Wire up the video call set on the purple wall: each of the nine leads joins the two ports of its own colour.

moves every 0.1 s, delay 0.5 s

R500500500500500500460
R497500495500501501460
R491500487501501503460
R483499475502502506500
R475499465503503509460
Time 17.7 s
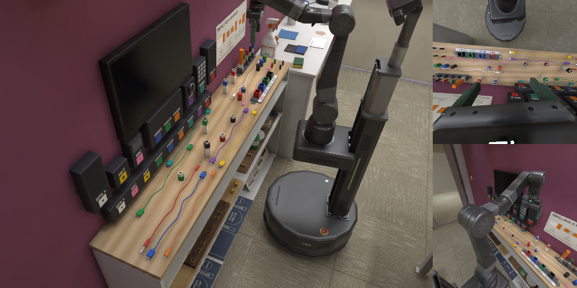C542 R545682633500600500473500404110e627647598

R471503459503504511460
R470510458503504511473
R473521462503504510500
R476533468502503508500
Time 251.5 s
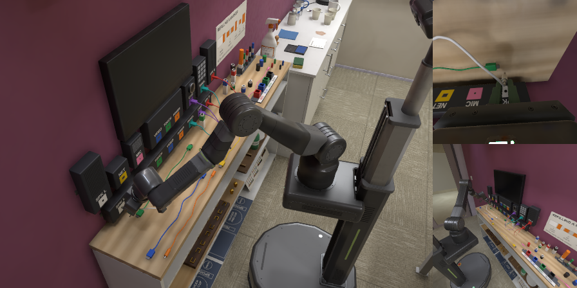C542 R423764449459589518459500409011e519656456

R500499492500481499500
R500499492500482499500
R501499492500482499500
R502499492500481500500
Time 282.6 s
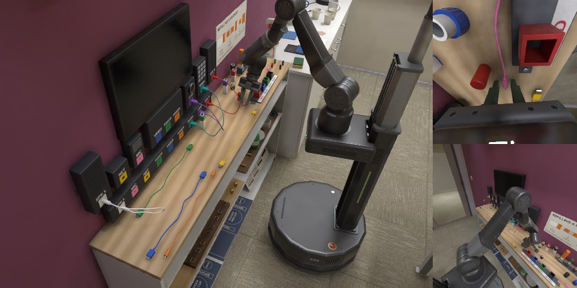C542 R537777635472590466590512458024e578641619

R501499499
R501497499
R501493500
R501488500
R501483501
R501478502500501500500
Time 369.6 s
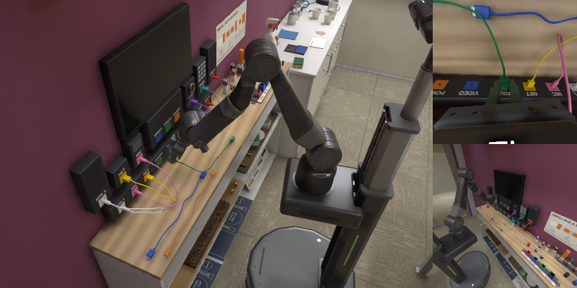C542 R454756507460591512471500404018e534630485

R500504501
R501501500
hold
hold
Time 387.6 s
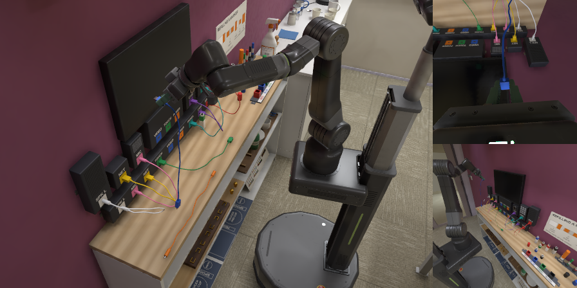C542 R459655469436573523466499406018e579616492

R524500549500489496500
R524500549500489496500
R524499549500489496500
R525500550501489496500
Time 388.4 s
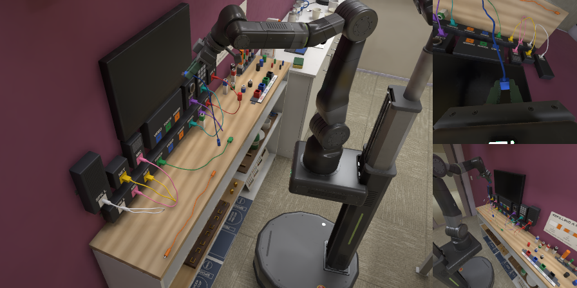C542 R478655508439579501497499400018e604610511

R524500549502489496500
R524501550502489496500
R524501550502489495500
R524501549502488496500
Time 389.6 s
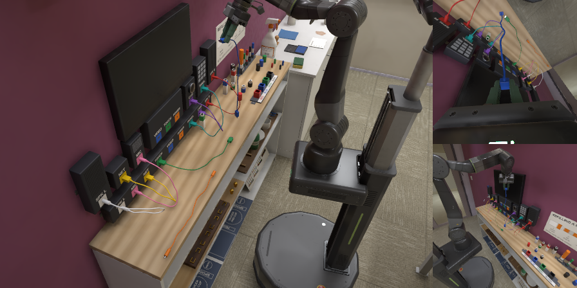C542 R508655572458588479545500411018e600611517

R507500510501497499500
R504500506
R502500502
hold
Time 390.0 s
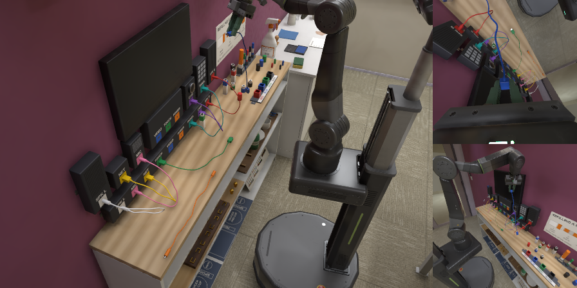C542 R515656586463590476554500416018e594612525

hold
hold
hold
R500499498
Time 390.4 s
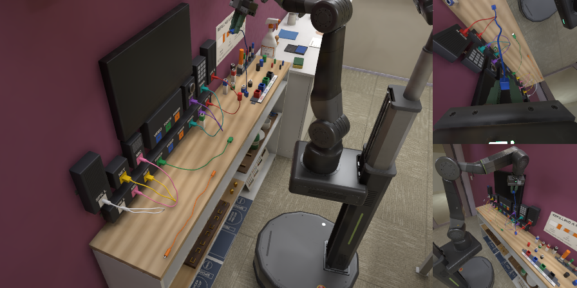C542 R517656590465590475557500418018e592613529

R500499496
R500499496
hold
hold
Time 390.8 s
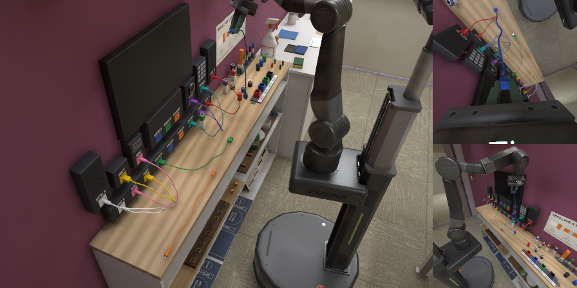C542 R517656590465590476557500418018e592613529

hold
hold
hold
hold
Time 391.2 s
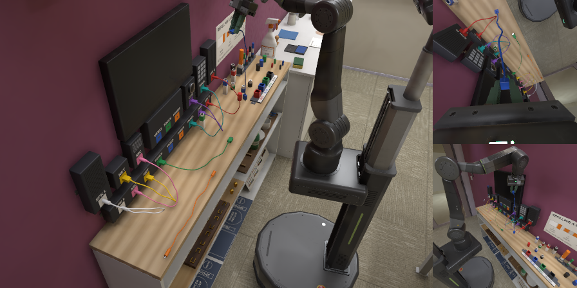C542 R517656589465590476557500418018e592613528

hold
hold
hold
hold
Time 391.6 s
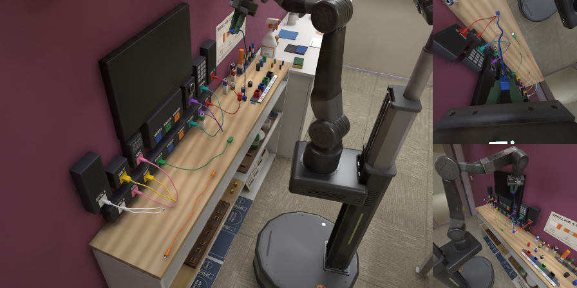C542 R517656589465590476557500418018e592613528

hold
hold
hold
hold
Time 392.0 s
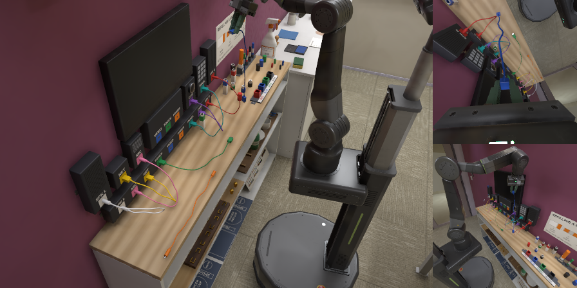C542 R517656589465590476557500418018e592613528

hold
hold
hold
hold
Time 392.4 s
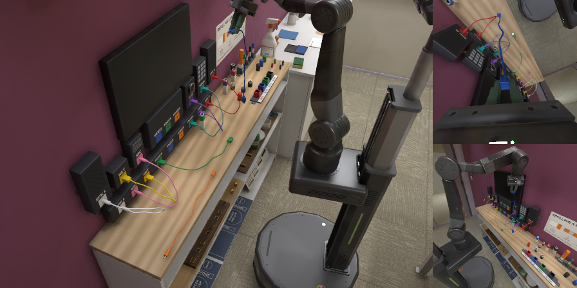C542 R517656589465590476557500418018e592613528

hold
hold
hold
hold
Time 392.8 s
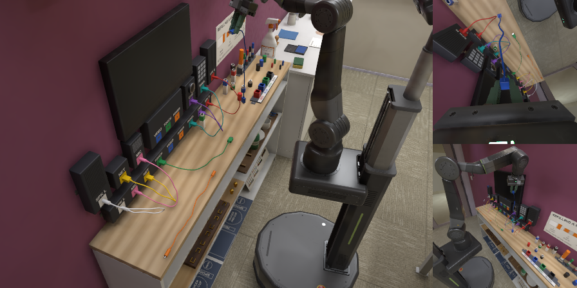C542 R517656589465590476557500418018e592613528

hold
hold
hold
hold
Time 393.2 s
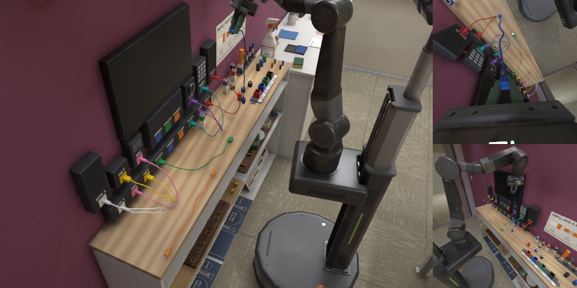C542 R517656589465590476557500418018e592613528

hold
hold
hold
hold
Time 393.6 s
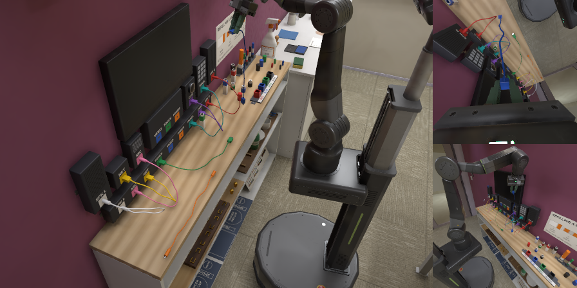C542 R517656589465590476557500418018e592613528

R500500499
R500502499
R501505499
R501511499
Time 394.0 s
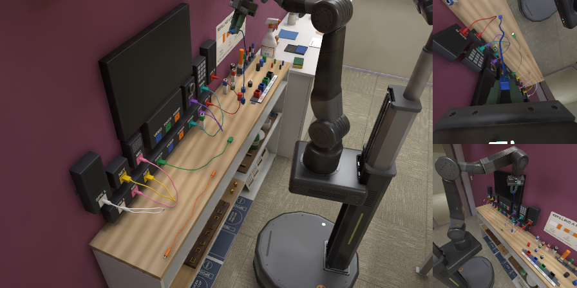C542 R517656589465590476557500418018e592613528

R501516498
R499521496
R498524494501500500500
R495526489
R493528485
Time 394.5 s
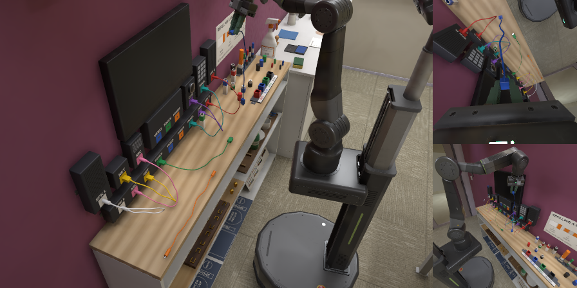C542 R517657589465590475557500418018e592613528

R490530479
R488531475500501499500
R485530470500502499500
R482529466500502500500
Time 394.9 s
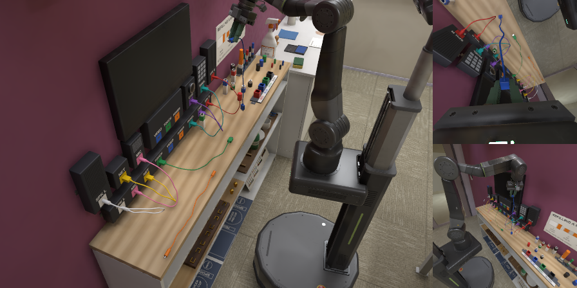C542 R516666588465590476557500418018e593612527

R478526462500502501500
R475525460500503500500
R474525460500504500500
R473526461500505500500
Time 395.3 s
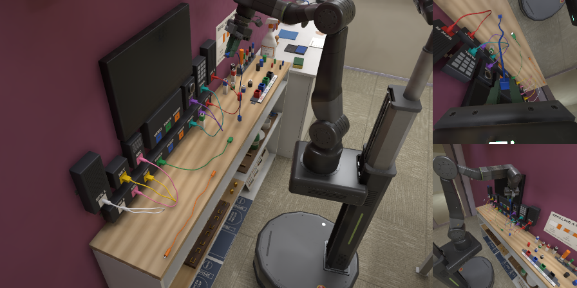C542 R512679580466591476557500418018e593612524

R472528463500506501500
R472531466500507501500
R472534469500509500500
R473537472500511500500
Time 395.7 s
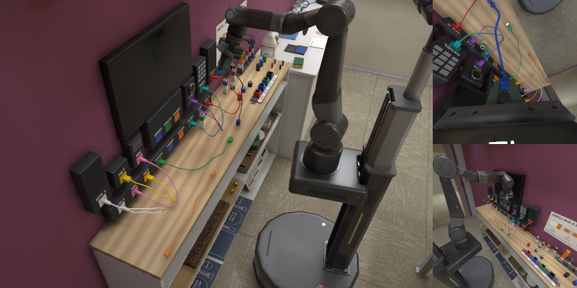C542 R503691565465591478554500416018e592612521

R474539474500512501500
R475540476500513501500
R478541478500515501500
R480541481500516500500
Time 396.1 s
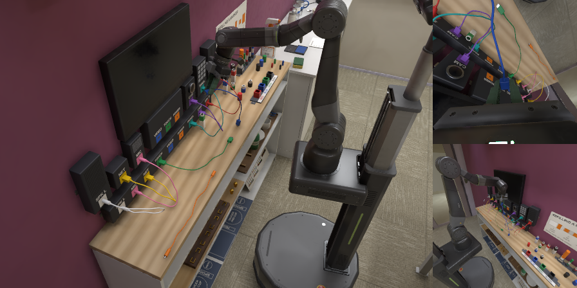C542 R490704549463591481546500411018e587613519

R482540485500517500500
R485540488500518501500
R488537491500519501500
R490535494500519500500
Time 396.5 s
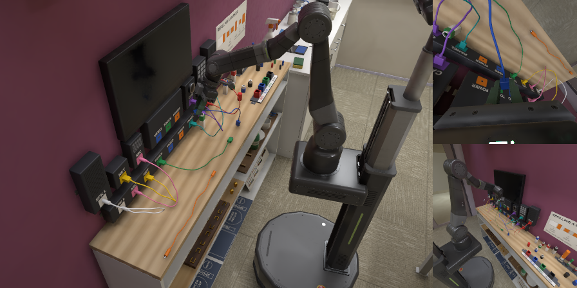C542 R479721538460591488530500405018e575616517

R491533497500518500500
R493531499500517501500
R495527500500515501500
R497523501500513501500
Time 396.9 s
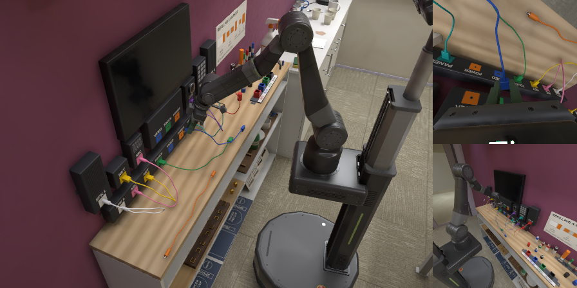C542 R470739531458591498505500400018e560622513

R498519502500511500500
R498516503500509500500
R499513503500507501500
R500510502500505501500
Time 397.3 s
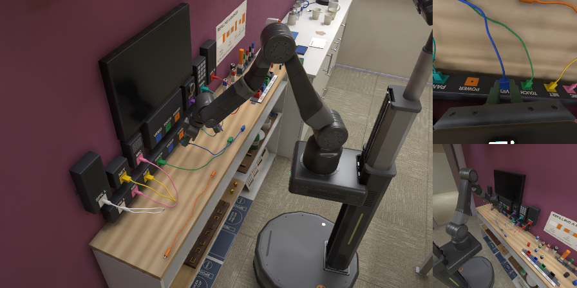C542 R466753529460591510478501402018e547629510

R500506501
R501504501500501500500
R501502501
hold
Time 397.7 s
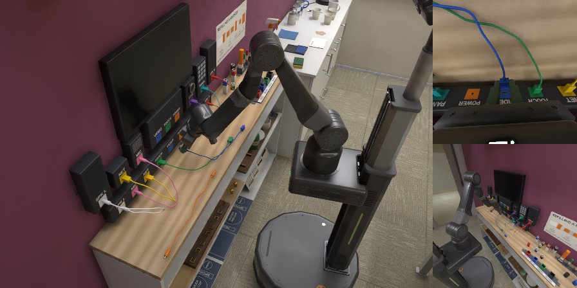C542 R464762529462591516463501407018e539635509

hold
hold
hold
hold
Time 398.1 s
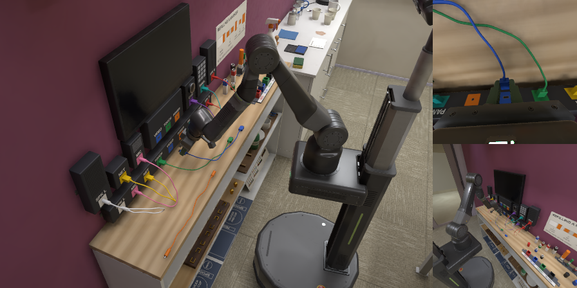C542 R464766530462591518458501409018e537637509

R502499502
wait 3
R493499502499501500500
R486498505499501501500
R483498507
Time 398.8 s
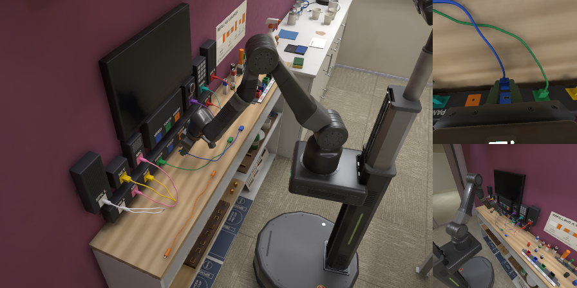C542 R464766530462591518458501409018e537637509

R484498508
R489499506
R494499503
R497499502
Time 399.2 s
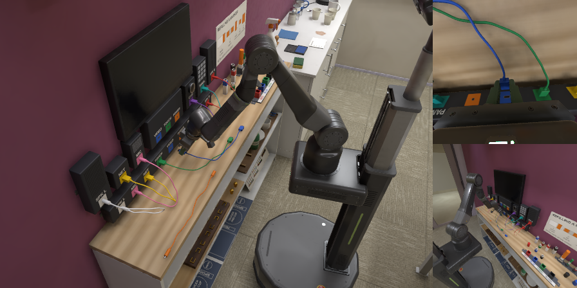C542 R462766531462591518457500409018e536638510

R497499503
R495499504
R493499504
R488499506
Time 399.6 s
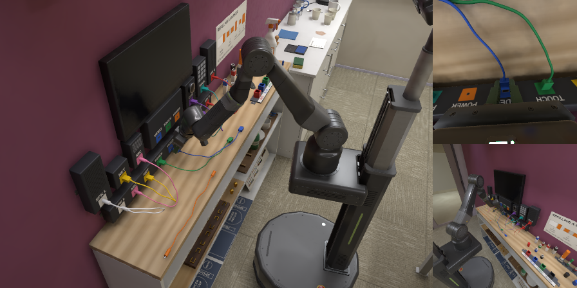C542 R456766533461591518457500409018e533640510

R484499507
R488499506
hold
R493499503
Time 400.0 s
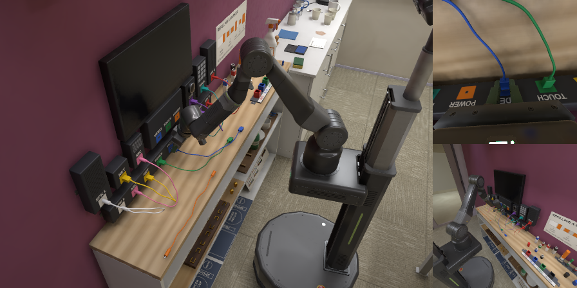C542 R454766535462591518458500409018e533641511

R498499501
R499499500
hold
hold
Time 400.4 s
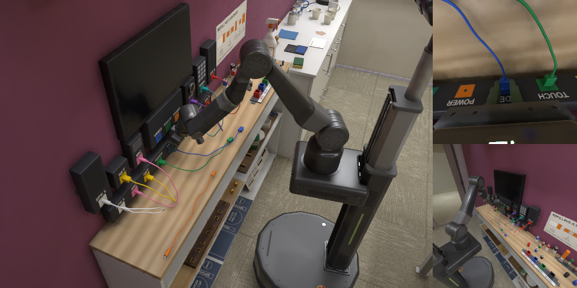C542 R453766535463591517457500409018e531643511

R499499501
R500499501500500501510
hold
hold
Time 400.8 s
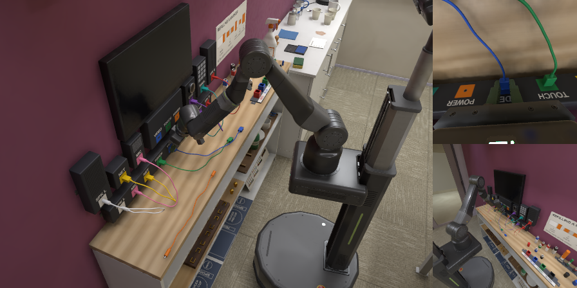C542 R453766535462591518457500409018e532642511

hold
R502497500
R506489498
R510479497
R518468497500502500500
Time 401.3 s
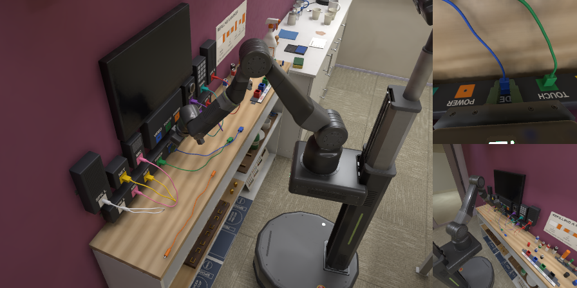C542 R452766535462591517458500409024e532642511

R526460500500504500500
R535459506500508500500
R540462513500511500500
R542465517500512500500
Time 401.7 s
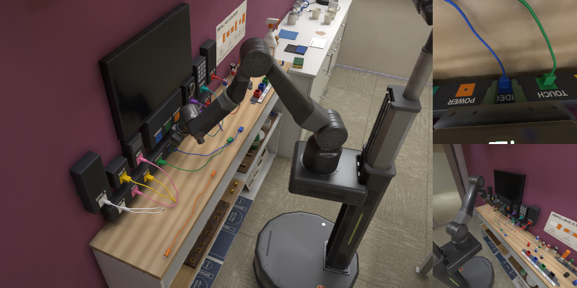C542 R453764535462591518458499409028e533641511

R543466518500512500500
R543466518500513500500
R543466517501513500500
R542466516501512500500
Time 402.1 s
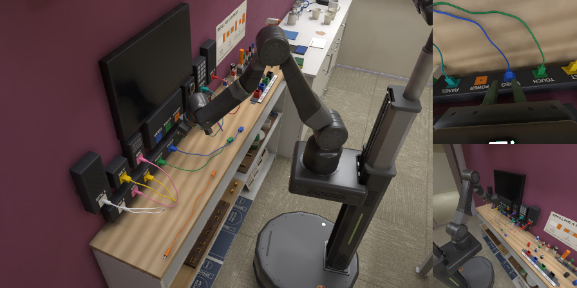C542 R463749535462591520452499412028e547629510

R540468516500511500500
R532475513500509500500
R522483509500507499500
R511491505500504499500
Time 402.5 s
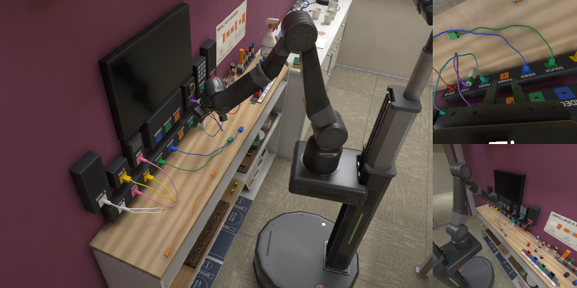C542 R479736542466590525439499421028e567619512

hold
hold
hold
hold
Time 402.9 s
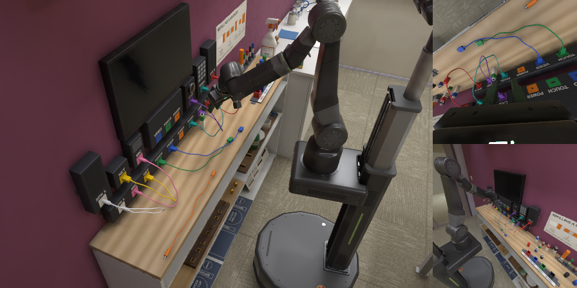C542 R498721549470590532425499434028e586613513

hold
hold
R500500499
hold
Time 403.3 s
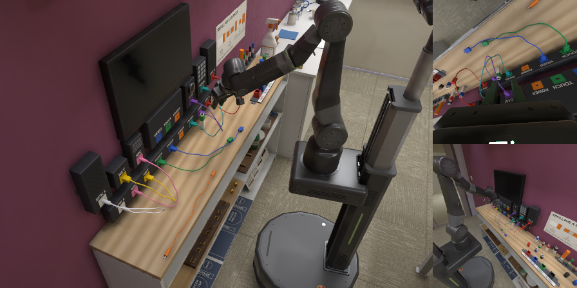C542 R501719550472590533423499436028e589612513

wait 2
B501504500
B503515500
B506531500
B508545500
B510553500
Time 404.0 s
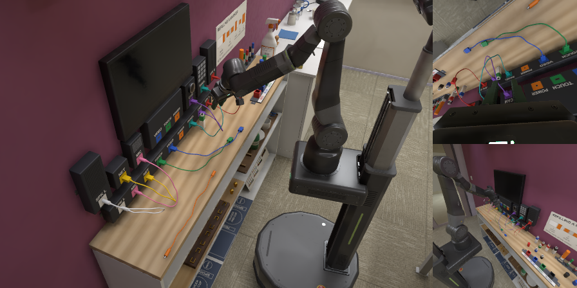C542 R500719550472590533423499436028e588612513

B510555500
B510552500
B508543500
B506530500
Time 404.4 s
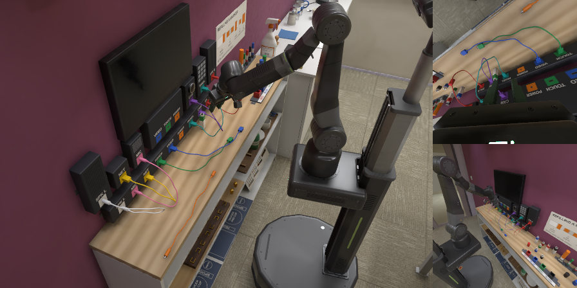C542 R497719543472590532423499436028e586612507

B502514500
hold
hold
hold
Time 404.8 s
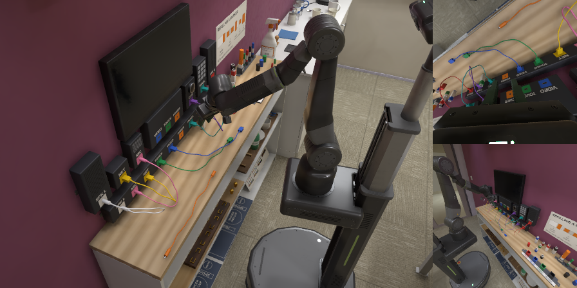C542 R486719520472590533423500436028e576612486

hold
hold
hold
hold
